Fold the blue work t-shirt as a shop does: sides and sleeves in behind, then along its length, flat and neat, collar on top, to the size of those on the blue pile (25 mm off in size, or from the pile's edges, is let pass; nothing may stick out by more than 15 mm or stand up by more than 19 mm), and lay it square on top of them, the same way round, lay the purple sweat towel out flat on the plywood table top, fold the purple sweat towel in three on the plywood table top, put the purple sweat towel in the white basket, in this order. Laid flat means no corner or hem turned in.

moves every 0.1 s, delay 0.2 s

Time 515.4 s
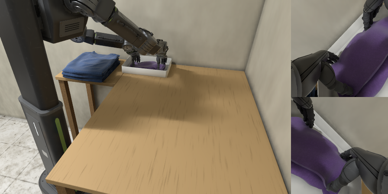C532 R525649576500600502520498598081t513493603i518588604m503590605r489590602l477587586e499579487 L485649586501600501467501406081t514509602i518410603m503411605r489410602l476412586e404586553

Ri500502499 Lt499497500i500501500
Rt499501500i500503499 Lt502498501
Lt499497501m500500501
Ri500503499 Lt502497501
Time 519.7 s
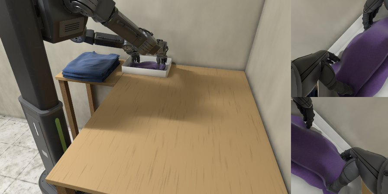C532 R525649576500600502520498598081t513493603i517586605m503589606r489590602l476588586e499579487 L485649586501600501467502406081t515508602i517418606m503410605r489410602l476412586e404587553

R499496498i500493501 L499494500t501498501i500502501
R499492499m500501500 L499492499t499498500i500502500
R499489499i500496501 L499489499t502499500
R498486499t500499501m500502499 L499486499t499499500i500495499
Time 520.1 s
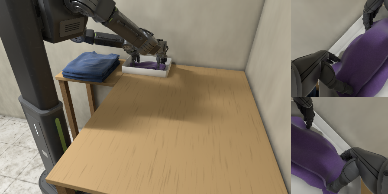C532 R525649576500600502520498598078t513493603i517580606m503588606r489590602l476588586e500579486 L485648586501600501467502406080t515508602i517420606m503410605r489410602l476412586e403587554

R498485499t499497501i501504500 L498485500t499502501i500491498
R498484499t499497500i501510498 L498484500t495503501i500491498
R498484499t499498500i501510498 L499485499t498503500
R499485499i500507498 L499485499t500502500
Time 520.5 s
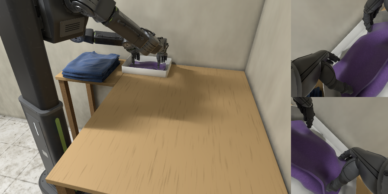C532 R525645576500600502520498598081t513491604i517580606m503590605r489590602l476588586e501578484 L485644586501600502467502406081t514508603i517414605m503410605r489410602l476412586e402587555

R499486499t500499500 L499487500
R499488500 L499489500
R499491500 L499492500
hold
